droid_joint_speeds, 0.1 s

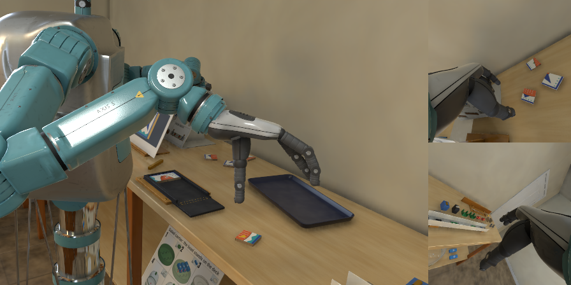R joints -21 61 39 134 36 -71 35, 411 -479 333, 36 -22 -91, 89 -21 40, 96, tips 15 -12 123, 21 106 124, 4 106 125. L joints -4 62 11 111 30 -88 60, 392 551 196, -4 5 -100, -63 -78 -1, 45, tips 15 -5 124, 15 -88 125, 6 -43 74. Torso joints 440. Base. Camera 245 -1034 572, 11 95 -29, 99 -10 7

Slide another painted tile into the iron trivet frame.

[0.00, -0.01, 0.01, 0.01, 0.00, 0.00, -0.01, 0.00, 0.000, 0.000, 0.000, 0.000, 0.000, 0.000, 0.000, 0.000, 0.000, 0.72, -0.49, -0.65, -0.87, -0.66, -0.09, 0.64, 0.53, 0.000, 0.000, 0.000, 0.000, 0.000, 0.000, 0.000, 0.000, 0.000, 0.000, 0.000, 0.000, 0.00]
